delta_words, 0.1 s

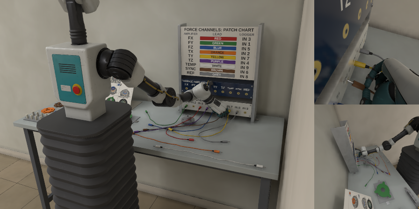R 348 698 1550, 14 91 39, 86 8 -50, 0, tips 17 37 106, 20 53 107, 6 45 63, -10 43 56, -22 42 51. Base. Camera 736, -2 36 93, 100 5 0

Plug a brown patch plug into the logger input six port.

R up 7 tipaway 2 ccw 2 tipright 1 open 1t501507496i501494496m500499501r500500500l500500500 B500500500
